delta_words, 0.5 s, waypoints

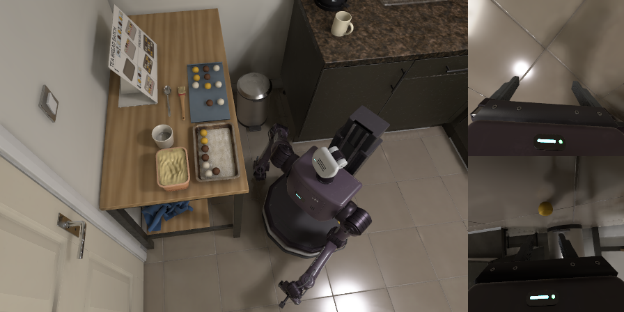R 211 1931 1059, 13 48 87, -99 0 15, 50. L 310 1863 168, 1 100 0, -68 0 73, 110. Base. Camera 2014, 1 87 49, 100 -1 0

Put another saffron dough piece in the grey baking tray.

R left 1 down 73 away 16 tipaway 0 L right 0 B500500500
